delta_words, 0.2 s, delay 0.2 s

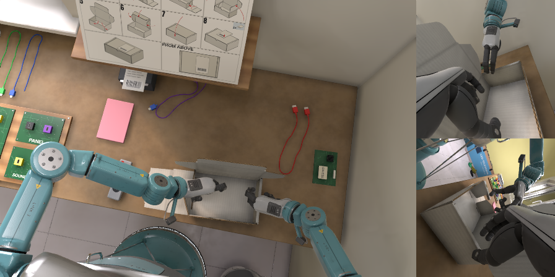R 167 1195 87, -10 88 47, -98 -16 10, 30, tips 15 24 125, 21 69 125, 4 70 125. L 10 1186 86, 27 95 -14, -91 21 -36, 39, tips 15 -10 115, 15 -84 116, 6 -44 74. Base. Camera 1286, 0 98 22, 100 0 0

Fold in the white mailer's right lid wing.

R up 6 tipnear 1 tipleft 1 open 1t500500500i500500500m500500500 L right 23 down 52 near 3 tipaway 15 cw 13 tipleft 13 open 1t500501500m500500500 B500500500
